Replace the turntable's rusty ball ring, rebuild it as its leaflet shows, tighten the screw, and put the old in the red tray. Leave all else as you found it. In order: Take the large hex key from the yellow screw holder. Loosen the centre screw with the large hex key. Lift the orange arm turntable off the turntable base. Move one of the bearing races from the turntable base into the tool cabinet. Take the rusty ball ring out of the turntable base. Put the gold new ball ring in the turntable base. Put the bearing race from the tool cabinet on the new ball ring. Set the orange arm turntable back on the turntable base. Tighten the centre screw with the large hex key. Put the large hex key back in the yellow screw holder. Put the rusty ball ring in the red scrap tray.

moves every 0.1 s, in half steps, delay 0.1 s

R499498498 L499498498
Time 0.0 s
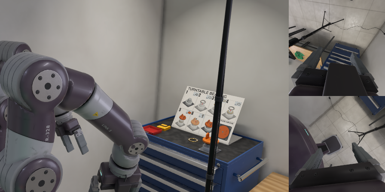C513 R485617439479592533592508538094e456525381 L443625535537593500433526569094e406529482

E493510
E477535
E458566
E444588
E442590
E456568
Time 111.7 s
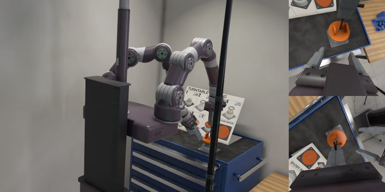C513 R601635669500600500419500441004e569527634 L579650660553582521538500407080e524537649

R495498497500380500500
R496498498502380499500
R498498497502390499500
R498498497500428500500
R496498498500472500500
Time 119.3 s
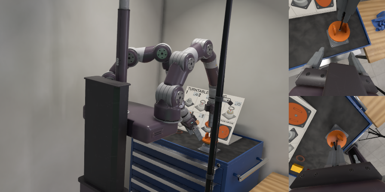C513 R601637669500600500510500400004e569528634 L579650660553582521538500407080e524537649

R500498503500618500500
R500498503500622500500
R500498503500622500500
R498498501500622500500
R498498501502622499500
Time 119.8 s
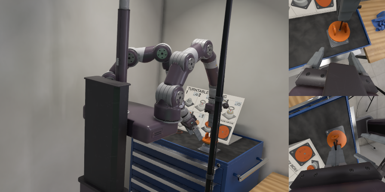C513 R601637670500600500418500443004e569528635 L579650660553582521538500407080e524537649

R498498501499622498500
R498498501500622500500
R500498500500622500500
R500498500500622500500
R500498500500624500500
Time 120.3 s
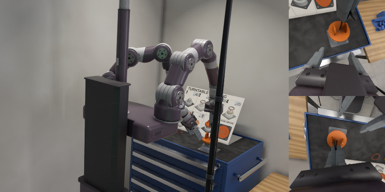C513 R602637670500600500412500548004e570528635 L579650660553582521538500407080e524537649

R499498498502624499500
R499500498502624499500
R499500498502622499500
R499498498500622500500
R496498498500624500500
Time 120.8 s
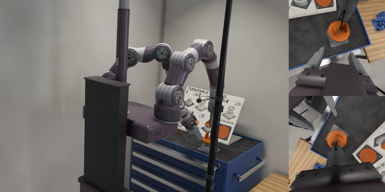C513 R602637669500600500505500600004e570528635 L579650660553582521538500407080e524537649

R496498498500624500500
R496498498500624497500
R494498499500622497500
R494498499500622500500
R494498499500622500500
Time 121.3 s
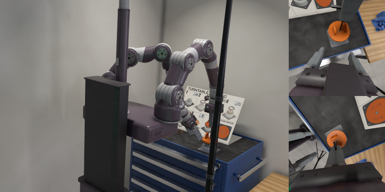C513 R602637668500600500592500539004e570528634 L578650660553582521538500407080e524537649

R496498501500622500500
R496498501499614498500
R496490501
R497484500502498499500
R497486500502438499500
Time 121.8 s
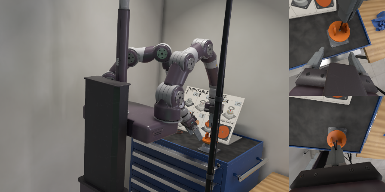C513 R601636668500600500591500459004e570528634 L579650660553582521538500407080e524537649

R499494498500400500500
R500498500500384500500
R500498500500382500500
R498498501500382500500
R498498501501380502500
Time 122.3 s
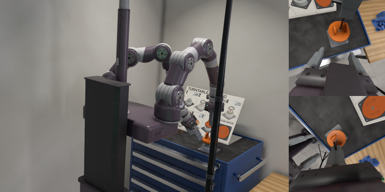C513 R602635668500600500588500548004e569527634 L579650660553582521538500407080e524537649

R498498501501382502500
R498498501500382500500
R497498502500380500500
R497498502500380500500
R497498502502380499500
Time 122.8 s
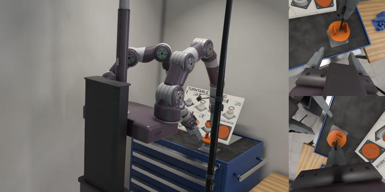C513 R602635669500600500498500600004e570527634 L579650660553582521538500407080e524537649

R495498504502380499500
R494498502500380500500
R496498501500382500500
R496498501500380500500
R494498499500380500500
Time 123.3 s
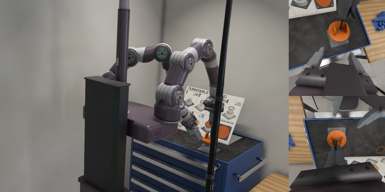C513 R602635670500600500410500545004e569527634 L579650660553582521538500407080e524537649

R493498501500380500500
R494498499500380500500
R494496499500382500500
R495498497502380499500
R495498497502380499500
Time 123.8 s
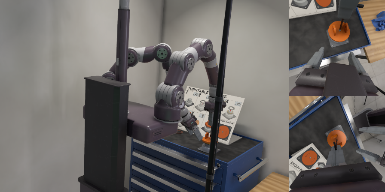C513 R601635670500600500419500441004e569527634 L579650660553582521538500407080e524537649

R496498498500380500500
R496498498500380500500
R496498498500388500500
R498498497500428500500
hold
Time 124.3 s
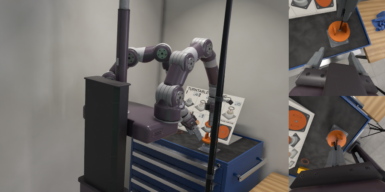C513 R601635669500600500509500400004e569527634 L579650660553582521538500407080e524537649

hold
R496498501500500500500
hold
hold
R497500500500496500500
R497502500500492500500
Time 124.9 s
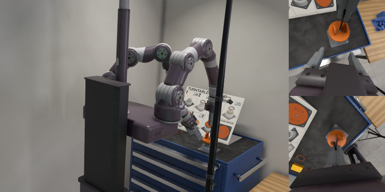C513 R601635669500600500514500401004e569527634 L579650660553582521538500407080e524537649

R497504500
R497504500502498499500
R497504500
R497502500500508500500
R497502502500550500500
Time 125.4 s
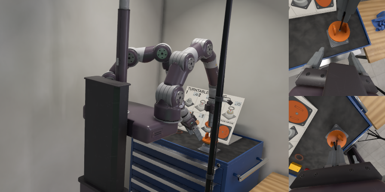C513 R601636669500600500518500402004e569527634 L579650660553582521538500407080e524537649

R497500502500594500500
R497498502500616500500
R498498504500622500500
R498498504500624500500
R498498504500624500500
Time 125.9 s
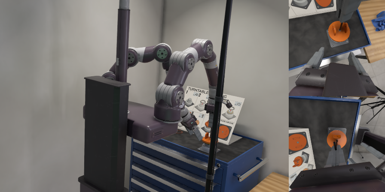C513 R601637669500600500443500418004e569528635 L579650660553582521538500407080e524537649

R498498501500624500500
R498498501500624500500
R498498501500624500500
R498498501500624500500
R500498500500624500500
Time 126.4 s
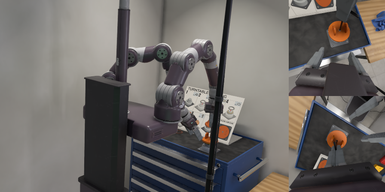C513 R602637670500600500401500516004e570528635 L579650660553582521538500407080e524537649

R499498498502624499500
R499498498502624499500
R499498498500622500500
R499498498500622500500
R496498498502622499500
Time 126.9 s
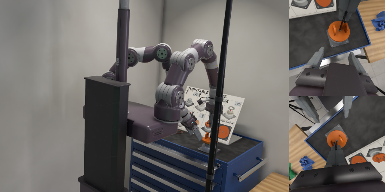C513 R602637669500600500471500596004e570529635 L579650660553582521538500407080e524537649

R496498498502622499500
R496498498500624500500
R494498499500624500500
R494498499500622500500
R494498499502622499500
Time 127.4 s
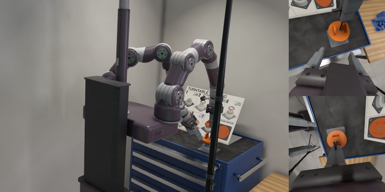C513 R602637668500600500574500567004e570528635 L579650660553582521538500407080e524537649

R494498499502624499500
R494498502500624500500
R494498502500612500500
R496490501
R497484500502498499500
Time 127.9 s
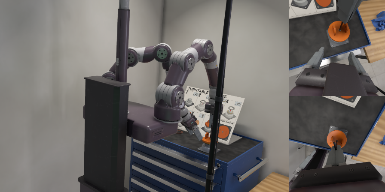C513 R601637668500600500594500465004e570528635 L579650660553582521538500407080e524537649

R498486501502438499500
R497494500500400500500
R499498498500384500500
R500498500500382500500
R500498500500382500500
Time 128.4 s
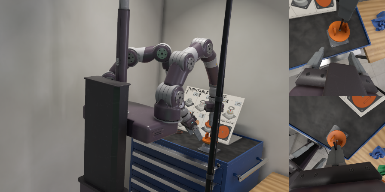C513 R602635669500600500598500518004e569527634 L579650660553582521538500407080e524537649

R498498501500382500500
R498498501501380502500
R497498502501378502500
R497498502500380500500
R497498502502380499500
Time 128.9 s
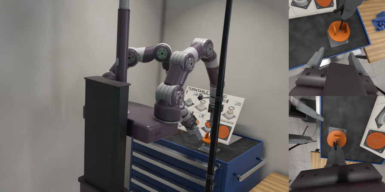C513 R602635669499600500530500596004e570527634 L579650660553582521538500407080e524537649

R497498502500380500500
R497498502500382500500
R497498502500380500500
R494498502502380499500
R493498501502380499500
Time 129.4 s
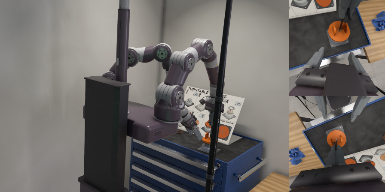C513 R602635670500600500429500571004e570528634 L579650660553582521538500407080e524537649

R494498499500380500500
R494496499500380500500
R494496499500380500500
R494498499502380499500
R494498499502380499500
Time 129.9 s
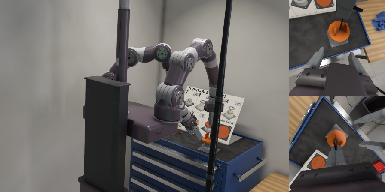C513 R601635670500600500405500469004e569527634 L579650660553582521538500407080e524537649

R495498497500380500500
R495498497500380500500
R498498497500382500500
R498498497502388499500
R497498500503428500500
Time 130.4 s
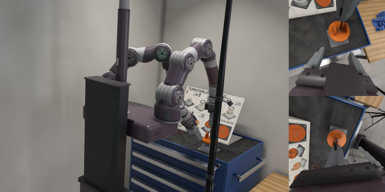C513 R601635669500600500483500401004e569527634 L579650660553582521538500407080e524537649

R497498500
R497498500500496500500
hold
hold
R496500498499498498500
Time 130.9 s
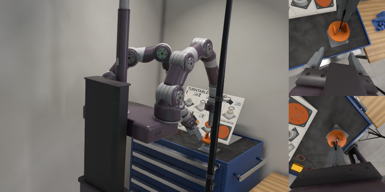C513 R601635669500600501515501401004e569527634 L579650660553582521538500407080e524537649

R498502497
R496504498500498500500
R497504500
R497504500
R497504500500508500500
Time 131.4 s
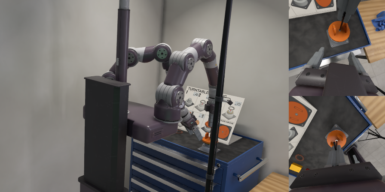C513 R601637669500600500516500401004e569527634 L579650660553582521538500407080e524537649

R497502500499550498500
R497500502499594498500
R498498501499618498500
R498498501500622500500
R498498501500622500500
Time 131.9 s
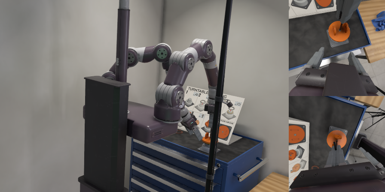C513 R601637669501600500461500408004e569528635 L579650660553582521538500407080e524537649

R498498501497622500500
R500498500497622500500
R500498500500622500500
R499498498499622498500
R499498498499622498500
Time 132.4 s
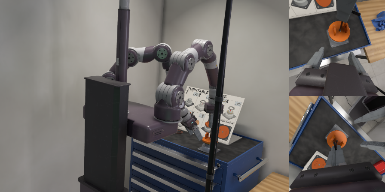C513 R602637670500600500400500494004e570528635 L579650660553582521538500407080e524537649

R499498498499622498500
R500498497500622500500
R500498497500622500500
R498498497500624500500
R498498497499622498500
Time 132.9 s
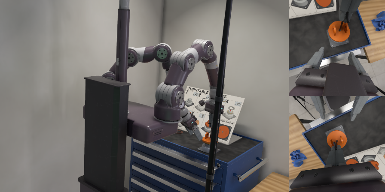C513 R602637669500600500451500587004e570529635 L579650660553582521538500407080e524537649

R498498497499624498500
R498498497499622498500
R496498498499622498500
R496498498500622497500
R495498497500622497500
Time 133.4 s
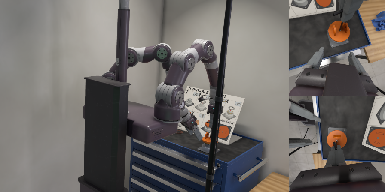C513 R602637669500600499557501582004e570529635 L579650660553582521538500407080e524537649

R496498498502622499500
R496498498500622500500
R494498499499624498500
R494498499499614498500
R496490501
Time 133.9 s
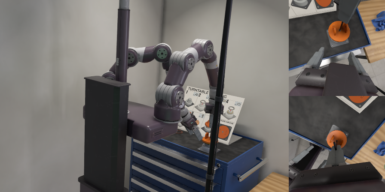C513 R601637668500600500599500485004e570528634 L579650660553582521538500407080e524537649

R497484500500498500500
R499486498500438500500
R499494498500402500500
R500498500500386500500
R498498501500382500500
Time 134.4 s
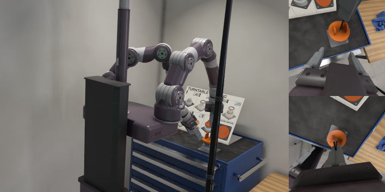C513 R602636668500600500600500497004e569527634 L579650660553582521538500407080e524537649

R498498501501382502500
R498498501501380502500
R498498501500380500500
R500498503500382500500
R498498504500382500500
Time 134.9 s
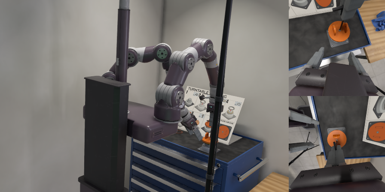C513 R602636668500600500549500587004e569527634 L579650660553582521538500407080e524537649

R497498502500380500500
R496498501500380500500
R496496501500380500500
R494496502500380500500
R494498502500380500500
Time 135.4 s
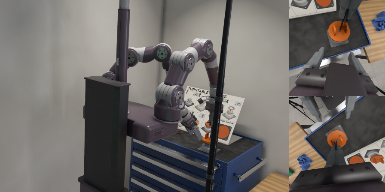C513 R602636669500600500446500584004e569527634 L579650660553582521538500407080e524537649

R496498501500380500500
R496498501500382500500
R494498499500382500500
R494498499500382500500
R494498499500380500500
